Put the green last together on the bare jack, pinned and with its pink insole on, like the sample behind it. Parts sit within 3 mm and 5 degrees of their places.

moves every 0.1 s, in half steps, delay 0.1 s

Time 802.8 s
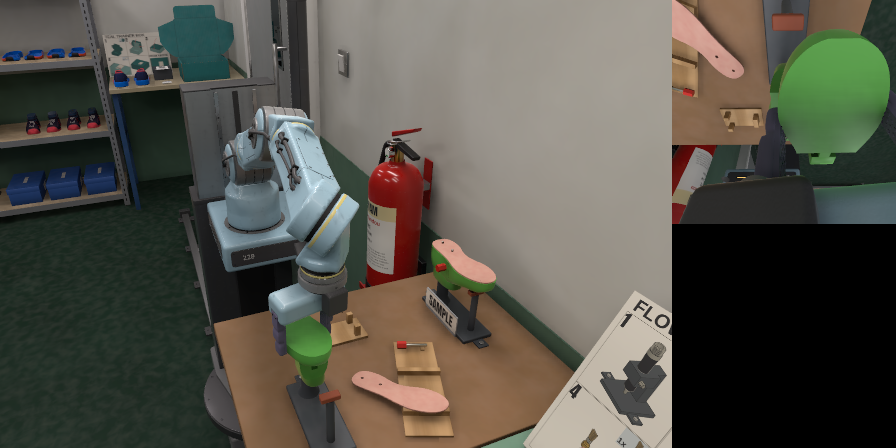C528 R493628402496600506417500444064e473573478

hold
R510486500
R521474498
R525480497
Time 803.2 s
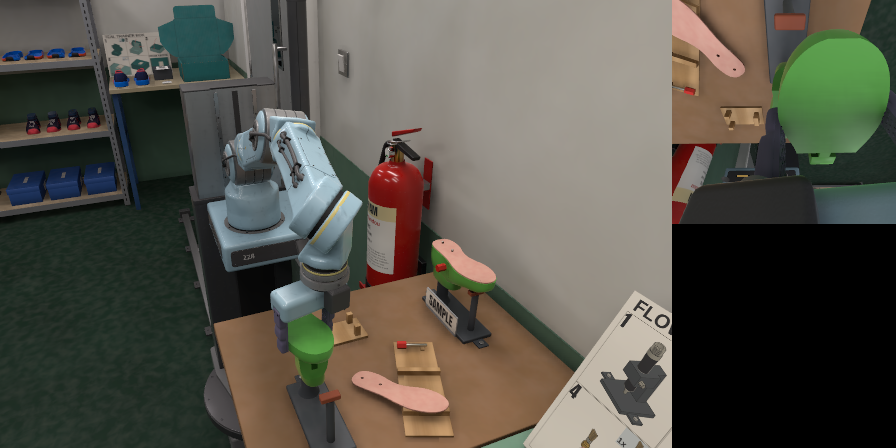C528 R494626402496600506417500444064e474574477

R521498496
R517520495
R515536497
R515544499
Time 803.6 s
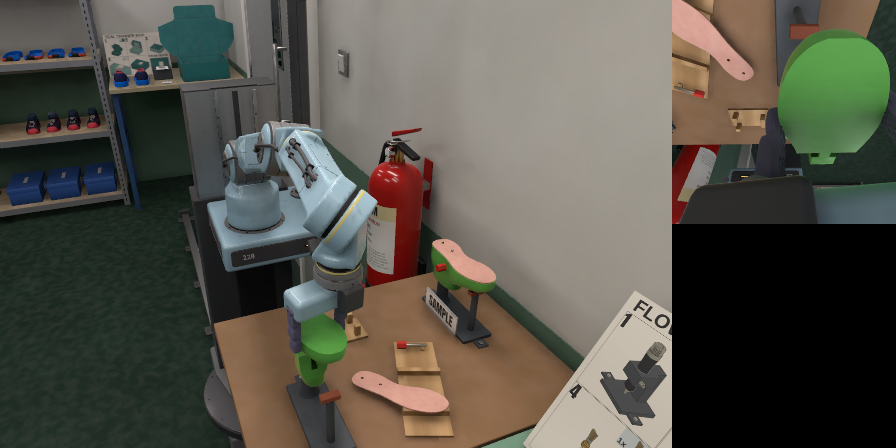C528 R498628401495600506417500444064e476579476

R513540498
R506524499
R500508500
R498498500498500502500
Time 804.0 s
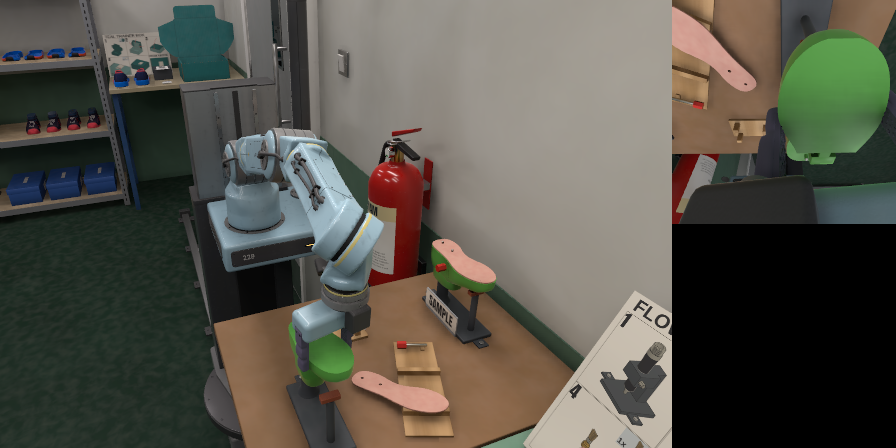C528 R500635400495600506417500444064e477582475

R500498500
hold
hold
R498502502
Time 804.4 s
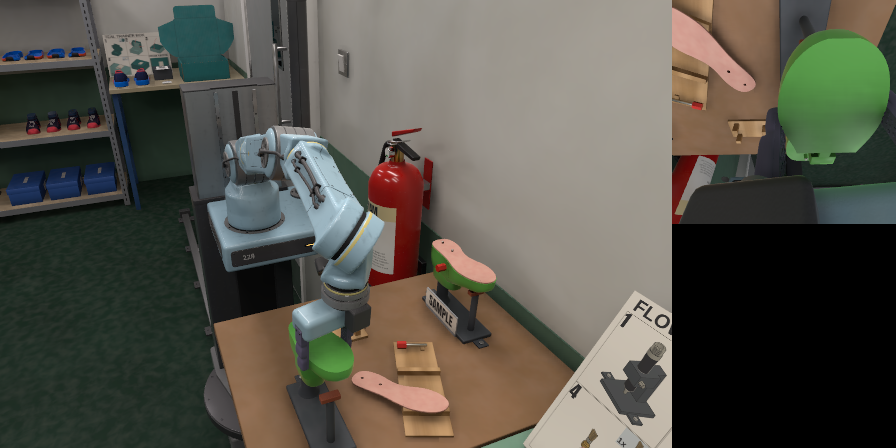C528 R500634401495600505417499444064e478581476

R497506506500502500500
R497508504
R500508502
R500510500
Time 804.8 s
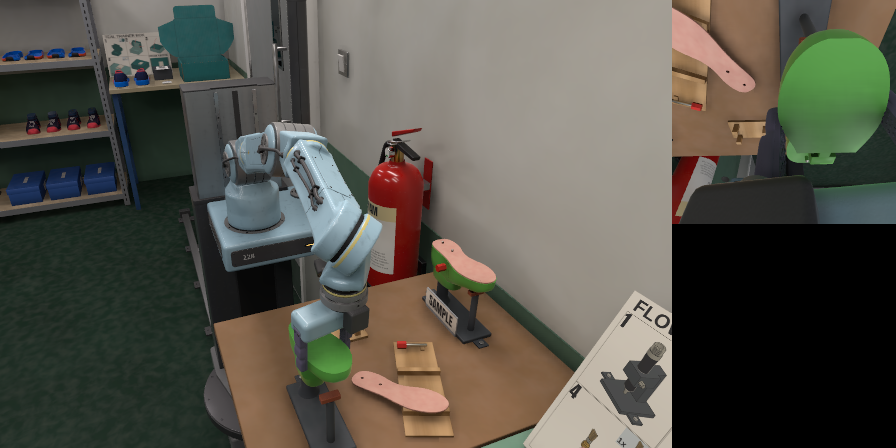C528 R500636401495600505417499444064e478580476

R500508500
R500510500
R500510500
R500510500
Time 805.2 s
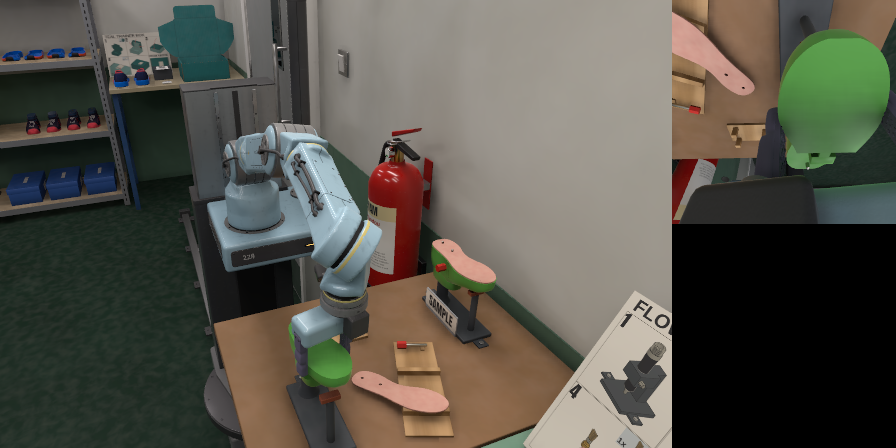C528 R500638401495600505417499444064e478580476

R500510500
R500510500
R500510500
R500508500
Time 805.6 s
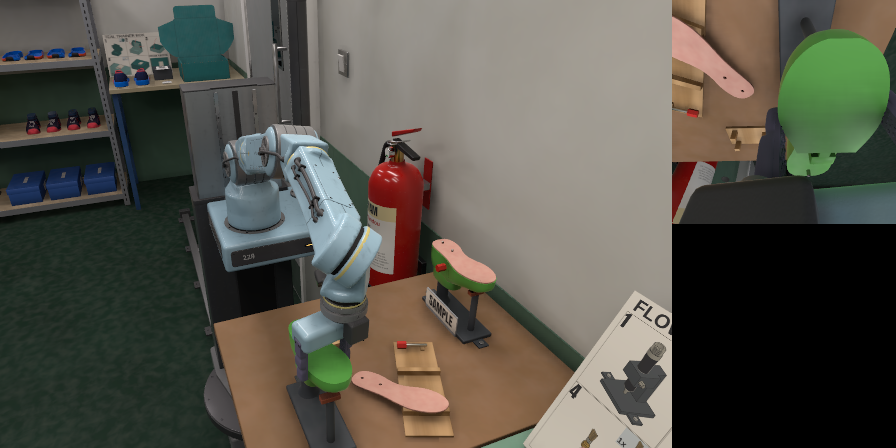C528 R500641401495600505417499444064e478581476

R500510500
R498510500
R498510500
R500508500
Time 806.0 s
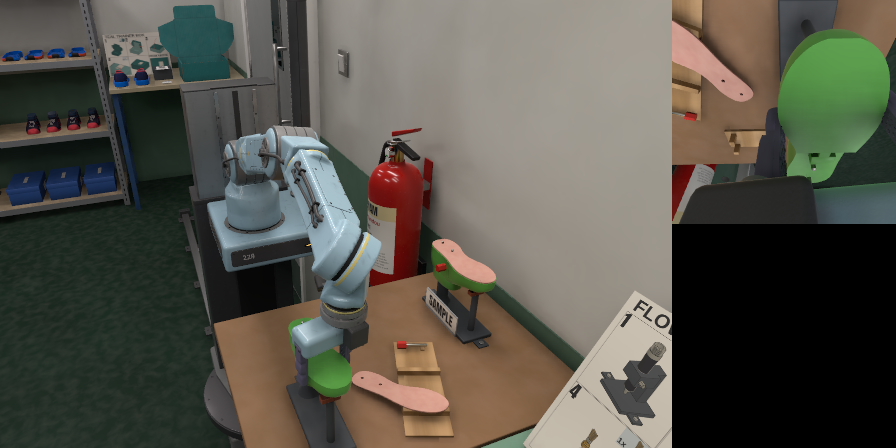C528 R500643401495600505417499444064e478581476

R500510500
R500510500500502500500
R500508500
R500504498
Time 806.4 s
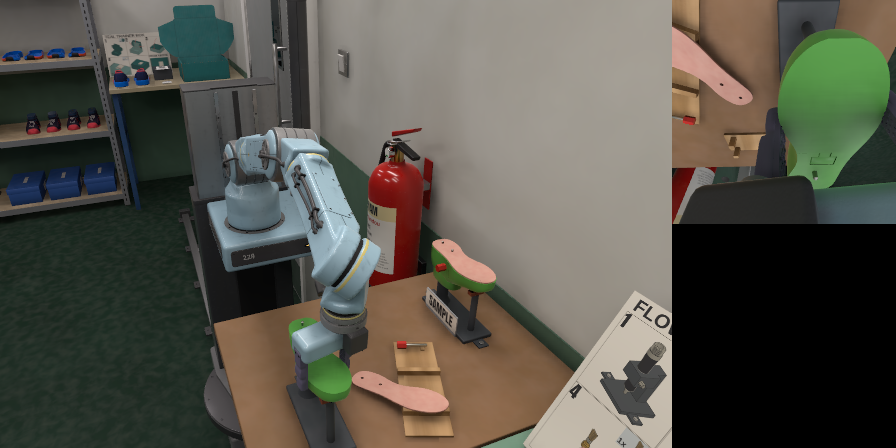C528 R500645401495600506417499445064e478582475

hold
hold
hold
R500502500500500498510
hold
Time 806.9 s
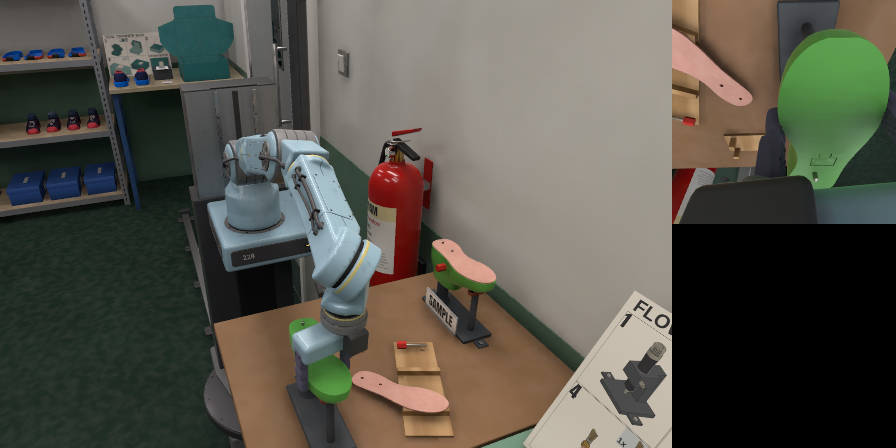C528 R500645401495600506417499445064e478583475

hold
R500500500
R502496500
R504492503
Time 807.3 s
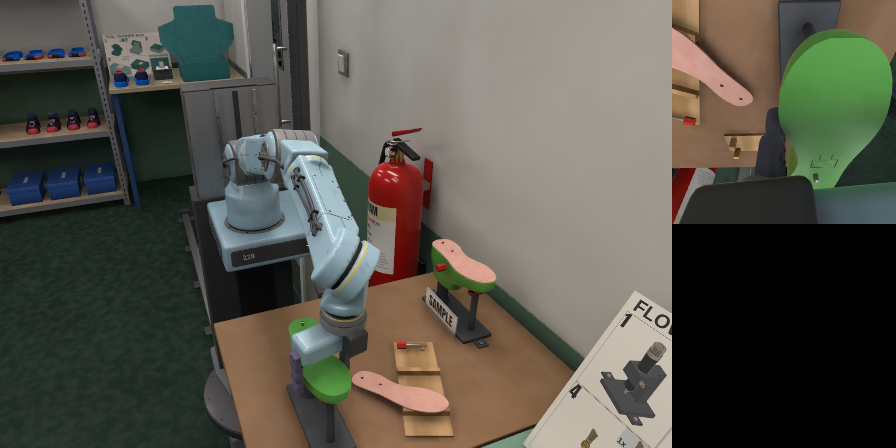C528 R500646401496600506417500445072e478583475

R506476503
R504454499
R509444508500494500500
R515448525500484500500
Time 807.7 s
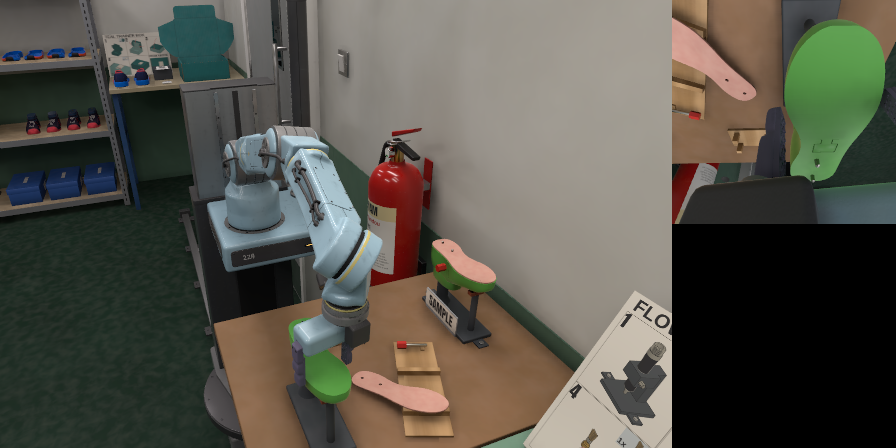C528 R501640401496600506417500445072e478581476

R524460545498476498500
R529474561498470498500
R532490567498466498500e516426554
R534506568498464498500
